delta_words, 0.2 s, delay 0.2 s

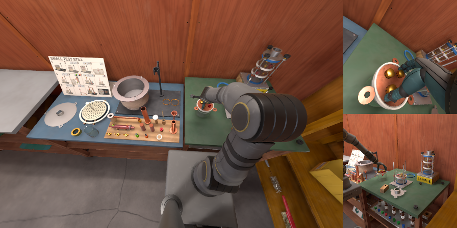R 216 572 448, 1 100 1, 54 -2 84, 67, tips 13 -2 105, 18 77 106, 3 78 105. Base. Camera 667, 0 84 54, 100 0 0

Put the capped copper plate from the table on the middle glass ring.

R up 12 tipaway 0 close 15t500519501i499489500m502491499 B500500500
